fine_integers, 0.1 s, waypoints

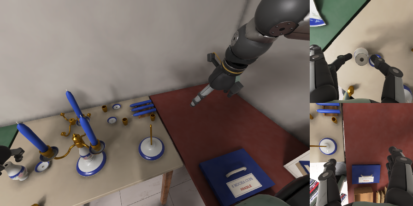R 432 -358 311, 33 -10 -94, 6 -99 13, 126, tips 0 -75 145, 23 74 147, 0 74 147, -23 74 147. L 534 423 101, 28 23 -93, 64 -77 0, 46, tips 0 33 145, 23 -98 133, 0 -31 147, -23 -101 130. Base. Camera 133 -28 620, 71 -26 -66, -34 -94 0
43237,-35810,31069,29810,1170,4985,12610,0,-7531,14509,2303,7364,14674,0,7364,14674,-2303,7364,14674,53443,42327,10129,-27945,-10016,-5200,4637,0,3308,14481,2303,-9820,13301,0,-3098,14662,-2303,-10137,13026,0,0,0

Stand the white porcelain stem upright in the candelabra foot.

43225,-35785,31112,29792,1173,4987,12610,0,-7528,14510,2303,7360,14675,0,7360,14675,-2303,7360,14675,53313,42292,10149,-27746,-9940,-5726,4629,0,3286,14484,2303,-10302,12855,0,-3137,14656,-2303,-10268,12897,36,-27,-4
